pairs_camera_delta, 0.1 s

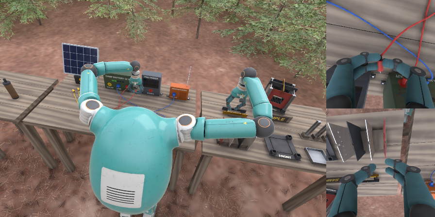R 423 -6 1081, -8 72 69, -98 -17 7, 20, tips 0 -19 145, 12 18 147, -12 18 147. L -209 -118 1376, -8 74 67, -100 -7 -4, 3, tips 0 11 128, 12 -8 129, -12 -11 131. Base. Camera 950, 8 -73 -68

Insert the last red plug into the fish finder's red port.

R: position x=+0 y=+0 z=+0 rotation rx=+0.0 ry=+0.0 rz=+0.0 grip=+1 thumb thumb_x=+0 thumb_y=+0 thumb_z=+0 index index_x=+0 index_y=+0 index_z=+0 middle middle_x=+0 middle_y=+0 middle_z=+0 | L: position x=+54 y=+5 z=+2 rotation rx=-0.4 ry=+3.6 rz=+3.4 grip=-3 thumb thumb_x=+0 thumb_y=-21 thumb_z=-16 index index_x=+0 index_y=+18 index_z=-12 middle middle_x=+0 middle_y=+21 middle_z=-13 | base forward=+0 left=+0 turn_left=+0.0
